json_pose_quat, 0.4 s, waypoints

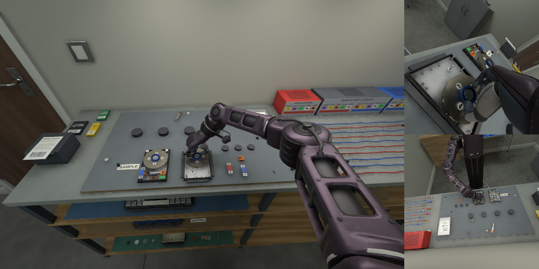R 553 -3 871, 1 -1 -100, -18 98 -1, 17, tips 13 18 91, 14 59 91, 6 37 60, -8 34 54, -17 33 48. Base. Camera 135 -6 1371, 73 -3 -68, -5 -100 0
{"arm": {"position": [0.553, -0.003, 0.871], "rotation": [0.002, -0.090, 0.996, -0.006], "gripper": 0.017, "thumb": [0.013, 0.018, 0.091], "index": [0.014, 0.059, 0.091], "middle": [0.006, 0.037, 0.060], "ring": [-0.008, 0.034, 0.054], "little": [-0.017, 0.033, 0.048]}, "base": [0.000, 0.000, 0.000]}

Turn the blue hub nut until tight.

{"arm": {"position": [0.552, -0.003, 0.870], "rotation": [0.000, 0.232, 0.973, -0.005], "gripper": 0.003, "thumb": [0.014, 0.022, 0.090], "index": [0.015, 0.056, 0.090], "middle": [0.006, 0.037, 0.059], "ring": [-0.008, 0.034, 0.053]}}
